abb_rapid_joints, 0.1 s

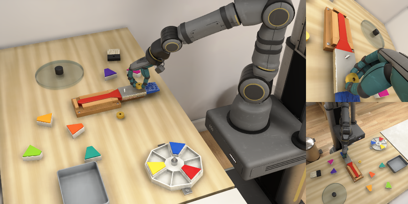R joints 38 -10 13 128 -15 28 27, 400 -173 50, -1 1 -100, 76 -65 -1, 17, tips 13 25 104, 18 55 105, 3 56 105. Torso joints 348. Base. Camera 733 853 843, -27 -73 -63, -94 35 0
MoveAbsJ [38.1,-10.4,12.7,127.8,-15.1,27.9,26.9], vmax, fine, tool0;
g_MoveTo 17.3;
Set_thumb [12.9,25.4,104.0];
Set_index [17.9,54.9,105.2];
Set_middle [3.2,55.7,105.0];
Set_torso [348.3];
Set_base [0.0,0.0,0.0];

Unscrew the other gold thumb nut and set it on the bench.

MoveAbsJ [24.0,-9.5,-8.7,127.3,17.8,27.5,-29.2], vmax, fine, tool0;
g_MoveTo 2.7;
Set_thumb [12.0,39.4,100.0];
Set_index [17.5,44.0,102.0];
Set_middle [3.6,50.1,103.1];
